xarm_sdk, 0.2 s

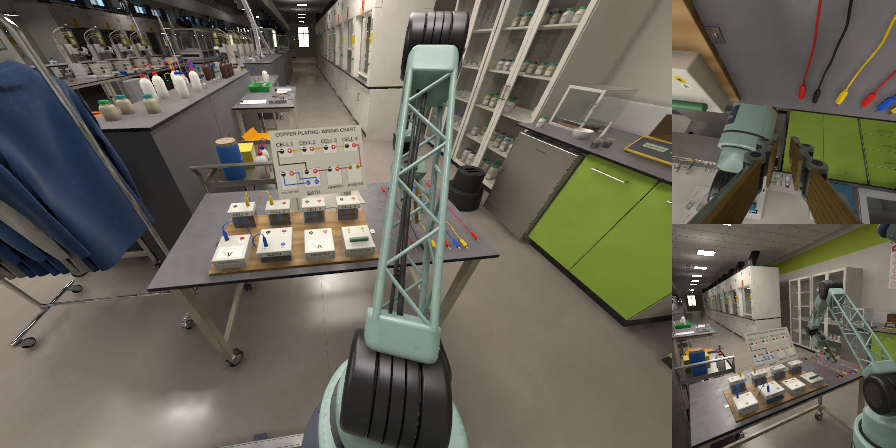R 199 -570 137, -51 67 -54, -78 -62 -3, 20. Base. Camera 31 141 645, 46 -62 -63, -80 -60 0
arm.set_servo_cartesian([199.0, -570.4, 136.7, -177.1, 57.4, -49.0])
arm.set_gripper_position(95)
base.move(0.0, 0.0, 0.0)

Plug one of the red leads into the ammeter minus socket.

arm.set_servo_cartesian([182.6, -580.1, 96.7, -180.4, 61.1, -47.8])
base.move(0.2, 0.1, 0.0)
